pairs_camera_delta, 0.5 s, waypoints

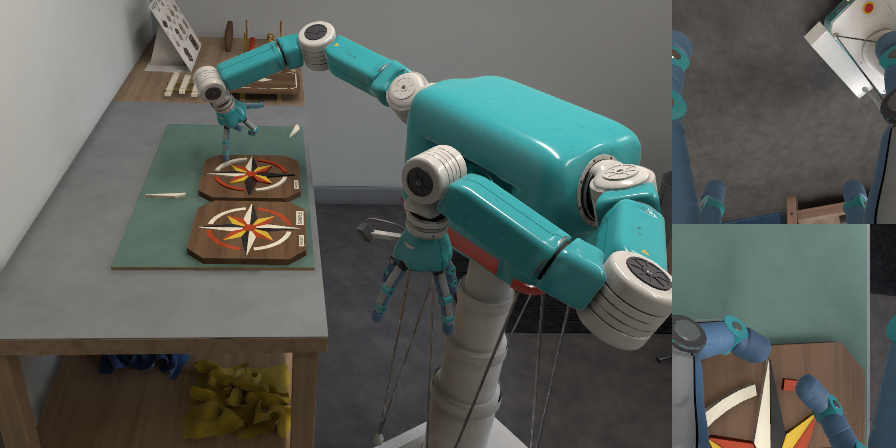R -249 -254 1812, 31 43 85, 82 32 -47, 26, tips 0 -20 111, 90 0 114, 0 20 112, -96 0 108. L 123 117 1002, -5 86 50, -54 -45 71, 126, tips 0 73 123, 73 0 123, 0 -73 123, -73 0 123. Base. Camera 793, 5 -86 -50

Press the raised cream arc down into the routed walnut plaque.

R: position x=+1 y=+7 z=+6 rotation rx=+3.7 ry=+1.7 rz=-2.2 thumb thumb_x=+0 thumb_y=+0 thumb_z=+0 index index_x=+4 index_y=+0 index_z=-4 middle middle_x=+0 middle_y=+0 middle_z=+0 ring ring_x=+1 ring_y=+0 ring_z=+0 | L: position x=+0 y=+0 z=+0 | base forward=+0 left=+0 turn_left=+0.0
